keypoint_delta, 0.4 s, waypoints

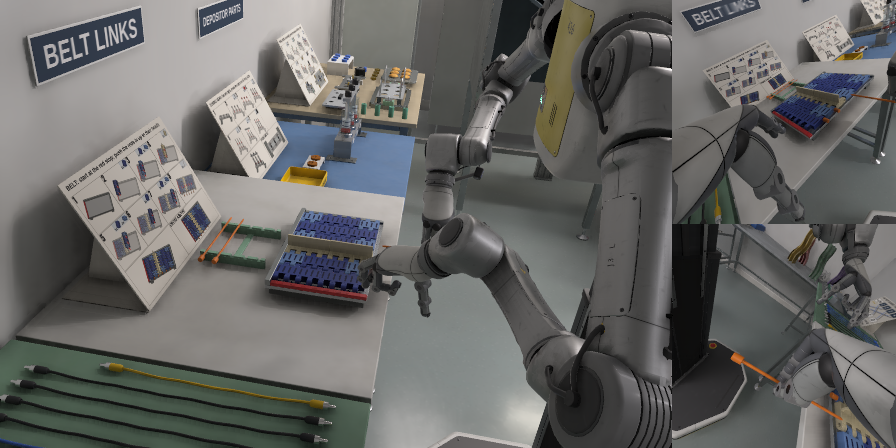R 274 661 1090, 3 100 0, -20 0 -98, 0, tips 17 41 134, 18 57 136, 7 48 72, -11 45 64. L 149 604 842, 4 97 25, 85 10 -52, 104, tips 9 10 133, 26 -110 136, 7 -113 135, -11 -44 71. Base. Camera 729, 3 48 87, 100 -6 0

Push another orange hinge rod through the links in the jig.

R497523501t500506498i501492498m500499500r500500500 L500500500500500500500500500t500500500i500498500m500500500r500500500 B500500500
